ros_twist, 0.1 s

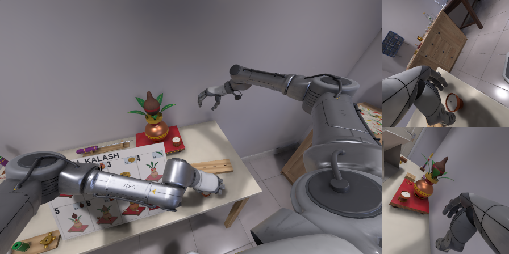R 717 -429 923, 22 19 -96, 56 78 28, 60, tips 12 13 134, 25 88 136, 6 89 136, -12 90 131. L 350 -221 790, 26 -14 -96, 50 86 1, 64, tips 12 -11 134, 24 -92 136, 6 -91 136, -12 -91 131. Base. Head -26 42. Camera 131 -40 1398, 66 -33 -67, -44 -90 0

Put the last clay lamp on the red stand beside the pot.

right_twist: {linear: {x: 0.000, y: 0.000, z: 0.000}, angular: {x: 0.00, y: 0.00, z: 0.00}}
right_gripper: {position: 0.060}
right_thumb: {thumb_x: 0.000, thumb_y: 0.000, thumb_z: 0.000}
right_index: {index_x: 0.000, index_y: 0.000, index_z: 0.000}
right_middle: {middle_x: 0.000, middle_y: 0.000, middle_z: 0.000}
right_ring: {ring_x: 0.000, ring_y: 0.000, ring_z: 0.000}
left_twist: {linear: {x: 0.030, y: -0.016, z: -0.099}, angular: {x: 0.00, y: 0.00, z: 0.00}}
left_gripper: {position: 0.052}
left_thumb: {thumb_x: 0.000, thumb_y: 0.000, thumb_z: 0.000}
left_index: {index_x: 0.000, index_y: 0.011, index_z: 0.000}
left_middle: {middle_x: 0.000, middle_y: 0.015, middle_z: 0.000}
left_ring: {ring_x: 0.000, ring_y: 0.017, ring_z: 0.000}
cmd_vel: {linear: {x: 0.000, y: 0.000}, angular: {z: 0.00}}
head: {pan: 0.00, tilt: 0.00}
